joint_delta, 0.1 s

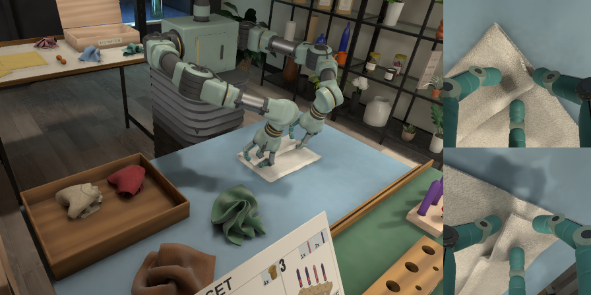R joints 92 15 -105 66 -103 111 11, 519 -92 30, -36 -1 -93, -93 -3 36, 38, tips 0 -27 146, 23 14 146, -23 13 146. L joints 89 20 -99 69 -111 116 86, 518 131 30, -36 0 -93, 21 97 -8, 38, tips 0 27 146, 24 -14 146, -23 -14 146. Torso joints 285. Base. Camera 1205 -825 712, -65 54 -54, 61 79 6

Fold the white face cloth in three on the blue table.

R506517513545483469545501t500499500i501501500m499500500 L504516514543483475542501t500500500i501500500m499499500 B500500500
